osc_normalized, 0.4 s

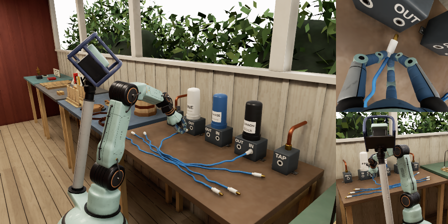R 534 113 53, 51 -12 -85, -9 -99 8, 3, tips 0 -20 146, 4 1 146, -5 -1 146. Base. Camera -387 -959 607, 58 76 -29, 79 -61 -2

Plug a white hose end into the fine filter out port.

[0.015, 0.004, 0.001, 0.000, 0.000, 0.000, 0.50, 0.000, -0.061, 0.062, 0.049, 0.031, 0.118, -0.049, 0.024, 0.118, 0.000, 0.000, 0.000]
